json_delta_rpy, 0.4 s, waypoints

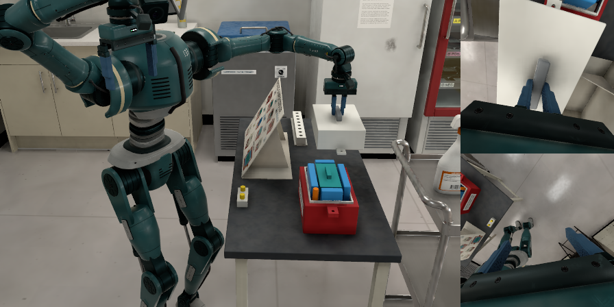R 345 -335 571, 0 0 -100, 0 -100 0, 110. L 459 484 246, 0 1 -100, -82 -57 0, 20. Base. Camera 1134 -951 880, -57 68 -46, 78 63 -2

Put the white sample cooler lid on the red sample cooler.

{"right": {"position": {"x": 0.0, "y": -0.1, "z": -0.5}}, "left": {"position": {"x": 62.2, "y": -149.1, "z": 36.0}, "rotation": {"roll": -0.2, "pitch": -0.3, "yaw": 0.0}, "grip": 0.00}}
